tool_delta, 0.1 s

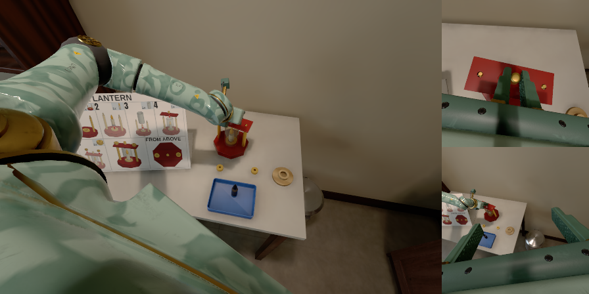R 367 40 81, -11 50 86, 97 -11 20, 110. L 43 509 524, 28 74 62, 91 0 -41, 15. Base. Head 37 53. Camera 1487, 0 80 60, 100 0 0

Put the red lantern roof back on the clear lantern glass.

R500500500 L498501503500500500486
